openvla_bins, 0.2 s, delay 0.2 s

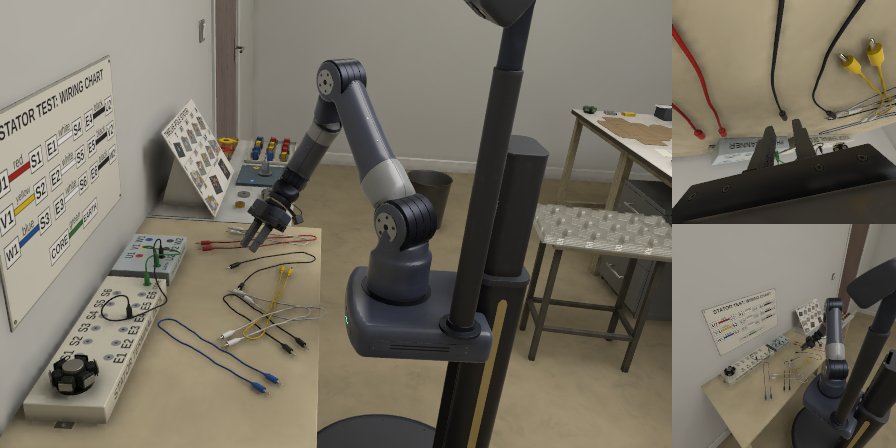R -230 56 1610, -53 83 -19, 73 33 -59, 26. Base. Camera 794, 7 -90 -42

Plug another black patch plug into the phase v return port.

118 143 125 128 128 128 60 128 128 128
